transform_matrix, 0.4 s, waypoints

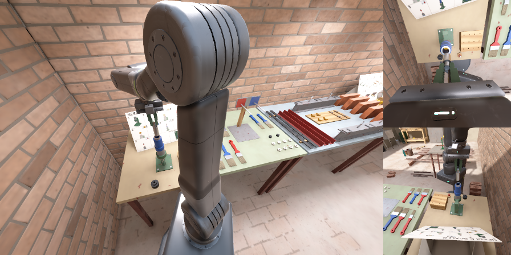R 347 283 383, -1 -1 -100, 42 -91 0, 13. Base. Camera -87 17 768, 74 14 -66, 19 -98 0
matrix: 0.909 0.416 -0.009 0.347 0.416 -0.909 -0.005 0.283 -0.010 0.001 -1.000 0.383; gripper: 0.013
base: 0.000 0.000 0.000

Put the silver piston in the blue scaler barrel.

matrix: 0.908 0.420 -0.007 0.357 0.420 -0.908 -0.003 0.293 -0.007 0.000 -1.000 0.365; gripper: 0.000
